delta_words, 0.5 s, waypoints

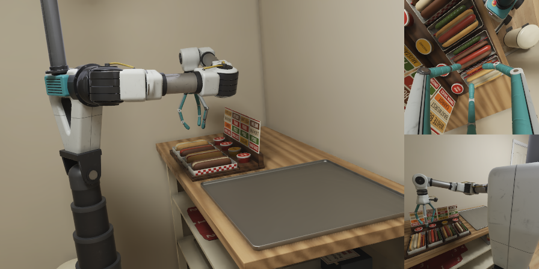R -59 363 1732, 1 100 2, -71 -1 70, 61, tips 0 -36 199, 32 19 199, -32 18 199. Base. Camera 504, -2 23 97, 100 10 0

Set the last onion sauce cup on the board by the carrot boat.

R left 45 up 15 near 48 tipnear 1 tipleft 1t500500500i500500500m500501500 B500500500
